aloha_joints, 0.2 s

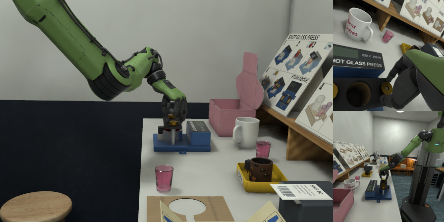R joints 12 37 90 -109 97, 419 -499 101, 0 0 -100, -31 -95 0, 17, tips 13 24 124, 16 68 125, 7 44 70, -10 41 61. Torso joints 779. Base. Camera -750 -719 383, 96 20 -21, 21 -98 2
[0.204, 0.654, 1.563, -1.909, 1.700, 0.18, 0.013, 0.024, 0.124, 0.016, 0.068, 0.125, 0.007, 0.044, 0.070, -0.010, 0.041, 0.061, 0.779, 0.000, 0.000, 0.000]

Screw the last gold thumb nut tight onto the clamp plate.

[0.205, 0.654, 1.563, -1.911, 1.701, 0.11, -0.002, 0.030, 0.124, 0.030, 0.062, 0.125, 0.007, 0.044, 0.069, -0.010, 0.041, 0.062, 0.779, 0.000, 0.000, 0.000]
